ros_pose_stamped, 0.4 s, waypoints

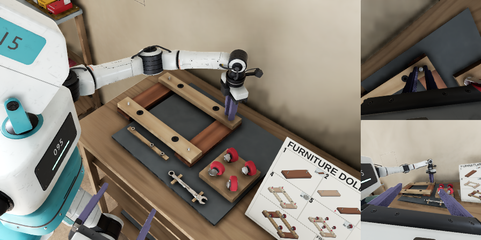R 353 -68 255, 15 99 -7, 94 -16 -29, 128. L 563 487 68, -1 0 -100, 54 -84 0, 21. Base. Camera 585 -518 1076, -15 67 -73, 98 22 1
right_pose: {position: {x: 0.3529, y: -0.0683, z: 0.2547}, orientation: {x: -0.619, y: -0.389, z: -0.445, w: 0.517}}
right_gripper: {position: 0.1280}
left_pose: {position: {x: 0.5626, y: 0.4869, z: 0.0683}, orientation: {x: -0.960, y: -0.281, z: 0.003, w: 0.002}}
left_gripper: {position: 0.0210}
base: {forward: 0.0000, left: 0.0000, turn_left: 0.000}

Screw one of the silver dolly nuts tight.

right_pose: {position: {x: 0.3527, y: -0.0682, z: 0.2547}, orientation: {x: -0.619, y: -0.389, z: -0.445, w: 0.517}}
left_pose: {position: {x: 0.5626, y: 0.4871, z: 0.0682}, orientation: {x: -0.752, y: -0.659, z: 0.000, w: 0.002}}
